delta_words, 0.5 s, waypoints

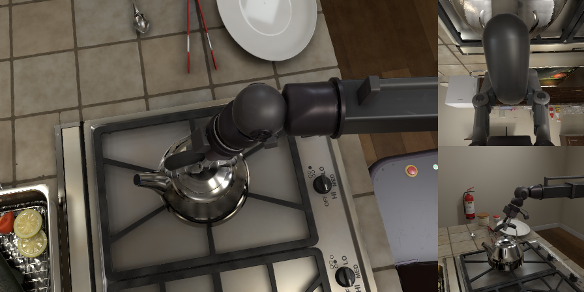R -47 691 194, -50 86 -9, 20 1 -98, 25. Camera 1845, -1 95 30, 100 1 0

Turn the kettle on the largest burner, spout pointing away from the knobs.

R right 1 down 2 tipright 1 open 40
